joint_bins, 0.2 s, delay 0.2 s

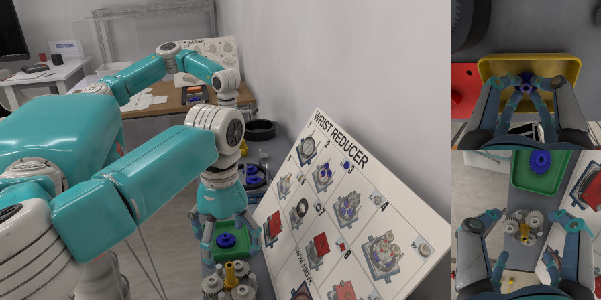R joints 90 91 -67 119 -70 94 -96, 387 -350 108, 0 1 -100, 83 -56 0, 92, tips 0 -54 124, 51 0 124, 0 52 123, -52 0 124. L joints 100 65 -88 106 -76 79 13, 465 235 28, 0 0 -100, 69 -72 0, 22, tips 0 18 123, 18 0 123, 0 -17 123, -17 0 123. Torso joints 320. Base. Camera 363 -820 510, 7 90 -43, 99 -11 -8

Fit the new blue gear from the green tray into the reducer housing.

129 115 128 131 125 126 151 134 128 132 128 122 128 128 128 122 128 134 128 128 134 131 133 122 135 138 122 62 128 129 128 128 128 128 128 128 128 128 128 128 128 128 128 128
